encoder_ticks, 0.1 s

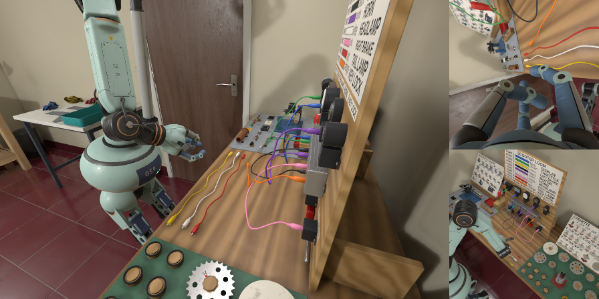R joints 40 19 133 -109 -70 -132, 349 -40 996, 41 75 -52, -62 -19 -77, 29, tips 0 28 103, 17 10 147, -17 9 146. Torso joints 268. Base. Camera 658 -554 1305, -35 80 -48, 92 38 -4
2506,2265,3566,803,1257,543,29,0,28,103,17,10,147,-17,9,146,268,0,0,2048

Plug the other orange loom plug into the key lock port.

2429,2302,3571,781,1298,409,29,0,28,103,17,10,147,-17,9,146,268,0,0,2048
